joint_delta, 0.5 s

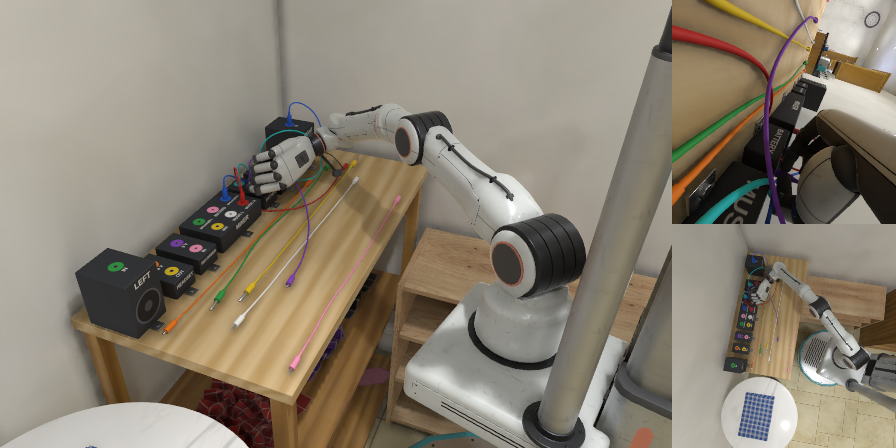R joints 28 74 41 -74 -104 21, 860 -127 898, 83 42 -36, -45 89 0, 0, tips 23 53 154, 26 79 157, 9 64 92, -14 60 82, -31 58 75. Torso joints 503. Base. Camera -112 773 1620, 50 -67 -55, -80 -60 1

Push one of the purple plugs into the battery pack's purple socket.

R517430598490499511509t502491501i498508500m500498513r500499509l500498507 B500500500
